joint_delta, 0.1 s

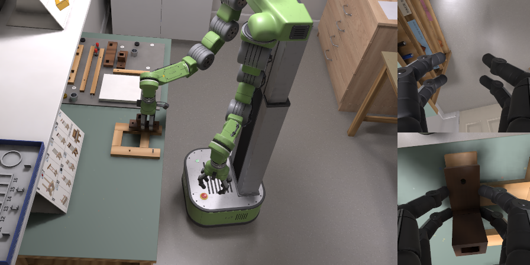R joints -35 8 31 61 140 122 96, 466 80 54, 1 5 -100, 22 97 5, 38, tips 18 -26 146, 18 28 146, -18 30 146, -18 -23 146. L joints 62 -22 54 86 106 163 16, 241 502 140, -1 0 -100, -88 47 1, 50, tips 18 33 146, 18 -33 147, -18 -33 147, -18 33 147. Torso joints 776. Base. Camera 586 1429 1579, -17 -63 -76, -98 15 10

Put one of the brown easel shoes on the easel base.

R500501495499504493504485t500524491i500463484m500467488r500533484 L500500500500500500500501t500501500i500499500m500499500r500500500 B500500500
